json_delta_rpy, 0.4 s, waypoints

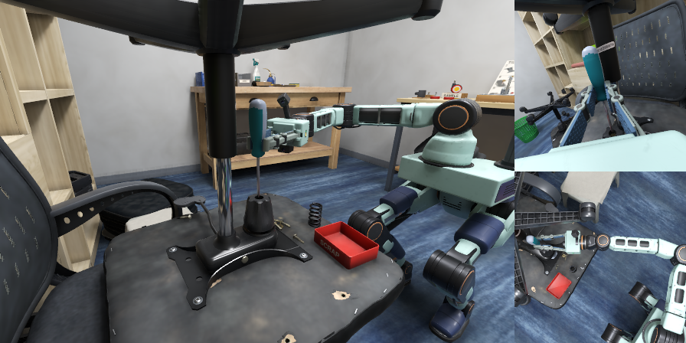R 704 -38 778, 82 57 1, 57 -82 2, 21. Base. Camera 942 390 886, -45 -83 -33, -88 47 0

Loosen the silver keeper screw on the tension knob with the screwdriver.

{"arm": {"position": {"x": -2.0, "y": 2.3, "z": 2.7}, "rotation": {"roll": 0.4, "pitch": -1.0, "yaw": -28.8}, "grip": 0.00}, "base": {"forward": -0.2, "left": 0.1, "turn_left": 0.0}}
